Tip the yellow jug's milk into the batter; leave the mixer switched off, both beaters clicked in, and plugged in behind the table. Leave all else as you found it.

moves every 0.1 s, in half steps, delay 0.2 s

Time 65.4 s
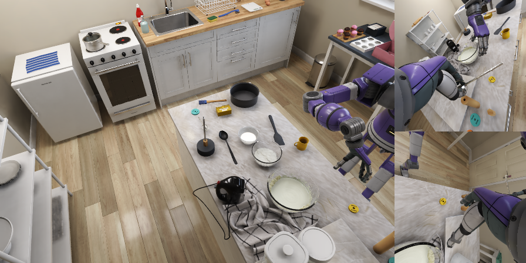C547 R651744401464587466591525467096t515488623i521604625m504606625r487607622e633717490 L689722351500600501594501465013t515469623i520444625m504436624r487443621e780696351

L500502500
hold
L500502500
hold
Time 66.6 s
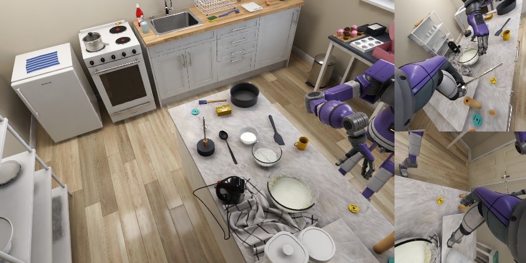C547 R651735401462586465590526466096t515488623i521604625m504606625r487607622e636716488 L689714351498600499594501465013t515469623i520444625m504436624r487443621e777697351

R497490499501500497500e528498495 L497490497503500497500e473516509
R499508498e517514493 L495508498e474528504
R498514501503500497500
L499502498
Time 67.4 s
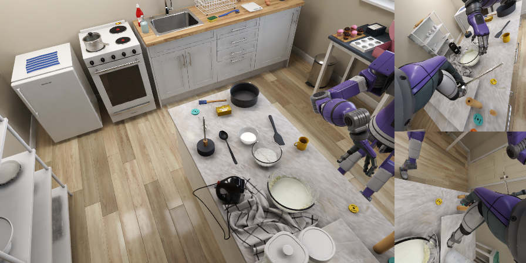C547 R651732401464587466591525467096t515488623i521604625m504606625r487607622e642715487 L689711351499600500594501465013t515469623i520444625m504436624r487443621e772700352

B493490479
B488485466
B484480456
B480476447
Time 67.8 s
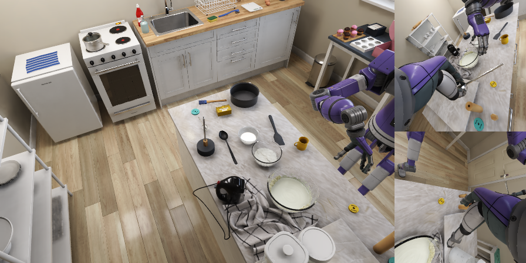C547 R647732411462587469589525462096t515488623i521604625m504606625r487607622e643715498 L682711358500600501591501459013t514468623i520444625m504436624r487443621e765700355

B476472438
B474469431
B472467426
B470465421
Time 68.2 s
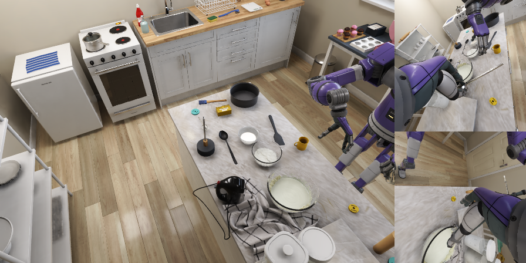C547 R640732444457587475581525447096t515488623i521604625m504606625r487607622e651715530 L665711387500600500583500444013t514468623i520444625m504436624r487443621e746700369

B470465421
B469465420
B470466422
B472468427
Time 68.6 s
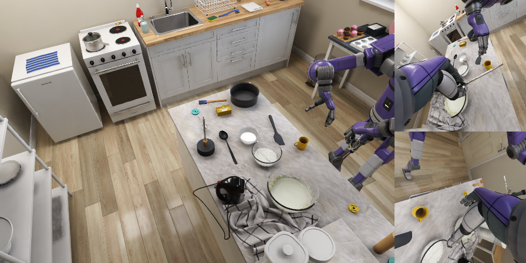C547 R639732490452587486566525429096t515488623i521604625m504606625r487607622e670715571 L650711428500600500567500426013t514468623i520444625m504436624r487443621e725700391

R500500496 B475470432
B477473439
B481477448
B485481458
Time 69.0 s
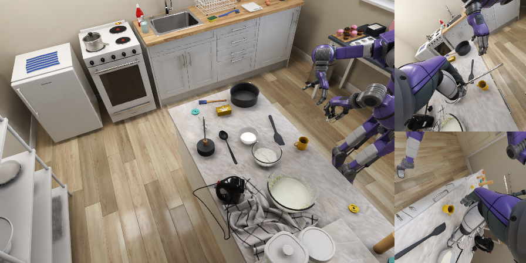C547 R647732528451587496550525417096t515488623i521604625m504606625r487607622e694715601 L645710466500600500551500414013t514468623i520444625m504436624r487443621e711700414

B489486469
B493491480
hold
B502498498
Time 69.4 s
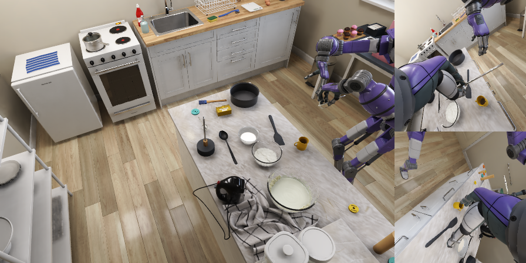C547 R654732546450587501542525413096t515488623i521604625m504606625r487607622e707715614 L646710484500600500542500409013t514468623i520444625m504436624r487443621e706700426

B507497497
B512493494
B518490491
B523487489
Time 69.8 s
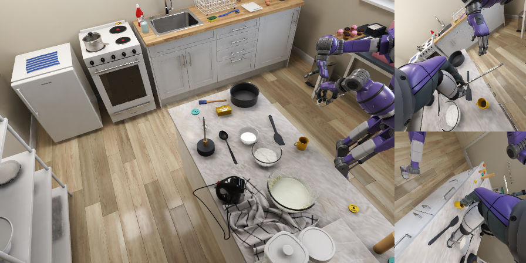C547 R652732549450587502541525412096t515488623i521604625m504606625r487607622e706715616 L643711487500600501541501409013t514468623i520444625m504436624r487443621e703700429

B527485487
B531482485
B536479482
B541477480
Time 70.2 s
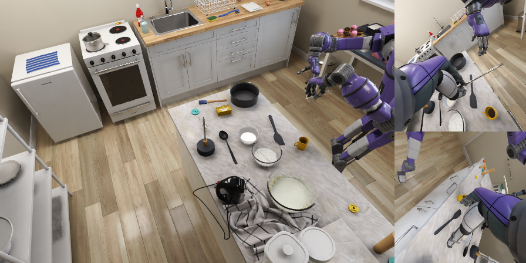C547 R643732561450587504538525411096t515488623i521604625m504606625r487607622e700715627 L632711500500600501538501407013t514468623i520444625m504436624r487443621e689700440

B544475478
B548473476
B551471475
B554469474
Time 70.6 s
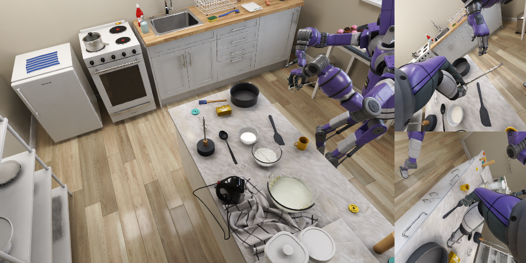C547 R629732584451587507532525409096t515488623i521604625m504606625r487607622e689715645 L613711523500600501532501405013t514468623i520444625m504436624r487443621e667700459

B556467472
B558466471
B560465470
B563464469
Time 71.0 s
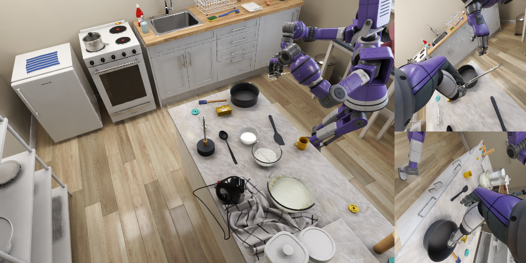C547 R613732614452587511524525406096t515488623i521604625m504606625r487607622e678715670 L592711555500600501524501403013t514468623i520444625m504436624r487443621e641700486

B565463468
B564463468
B564462468
B565462468
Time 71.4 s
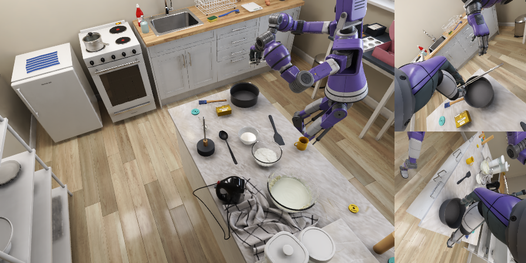C547 R597732649453587515515525404096t515488623i521604625m504606625r487607622e668715699 L571711592500600500515500401013t514468623i520444625m504436624r487443621e613700520

B565462468
Lt502484495i500515494 B565462468
B562464469
L503498497 B562465470
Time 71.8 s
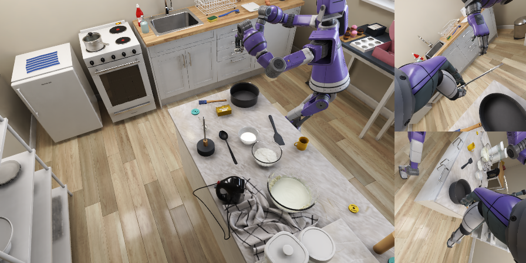C547 R585732687455587519506525403096t515488623i521604625m504606625r487607622e660715729 L554711632500600500505500400013t514468623i520444625m504436624r487443621e589700556

B561465470
B557467472
B556468472
B553470474
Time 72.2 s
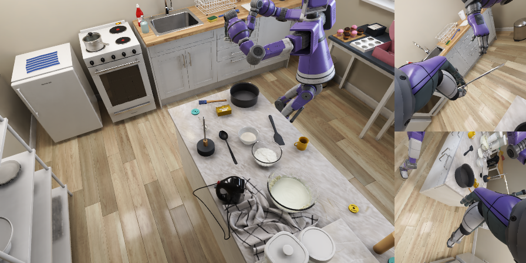C547 R576732726457587524497525403096t515488623i521604625m504606625r487607622e656715758 L540711674500600500495500400013t514469624i521444625m504436624r487443621e569700591

B549472476
B545474478
B542476479
B538478481
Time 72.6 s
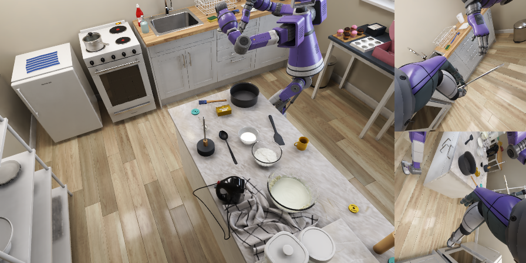C547 R573732751458587526490525404096t515488623i521604625m504606625r487607622e654715781 L534711702500600500489500401013t514469624i521444625m504436624r487443621e556700622

B533481484
B529484486
B524487488
B519489491
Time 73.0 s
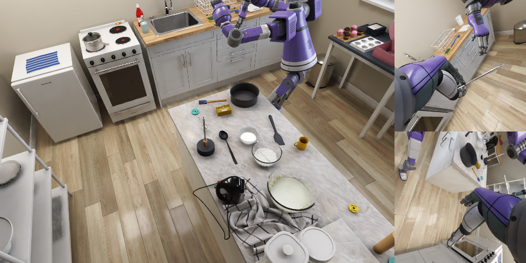C547 R571732772460587528486525404096t515488623i521604625m504606625r487607622e654715798 L530711725500600500484500401013t514469624i521444625m504436624r487443621e548700643

B514492493
B509495495
B504498498
B503500502
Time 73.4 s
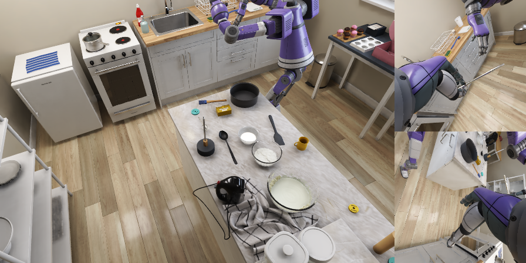C547 R571732781460587529483525405096t515488623i521604625m504606625r487607622e654715805 L528711735500600500482500402013t514469624i521444625m504436624r487443621e544700653

B507501507
Lt503484495r501503499 B514502513
B521503519
B527504524
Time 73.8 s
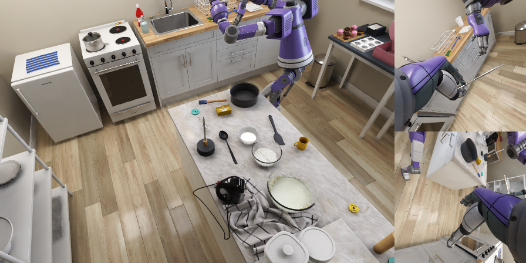C547 R568731780459587529485525404096t515488623i521604625m504606625r487607622e650715807 L526710734500600501484501401013t515469624i521444625m504436624r487443621e543700653

B533504528
B538505533
B542506538
B548508543
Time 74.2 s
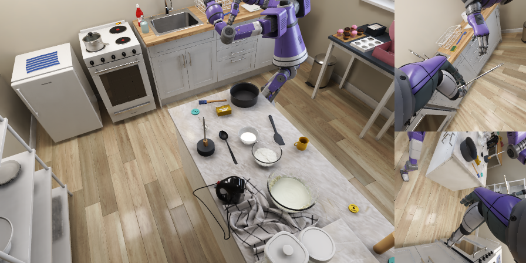C547 R550732781457587526493525403096t515488623i521604625m504606625r487607622e630715814 L513710731500600501492501400013t515469624i521444625m504436624r488443621e536700651

B552508547
B557509552
B560510555
B563511557
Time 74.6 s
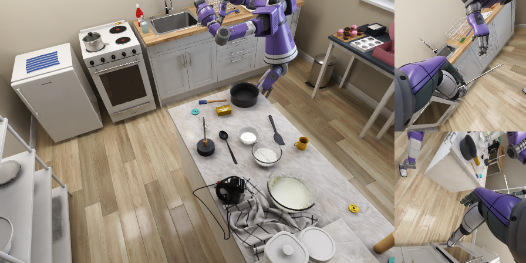C547 R522732778454587519507525403096t515488623i521604625m504606625r487607622e596715821 L491710723500600501506501400013t515469624i521444625m504436624r488443621e526700647

B567512561
L497502499499500498500 B569512562
B572512565
B573513566
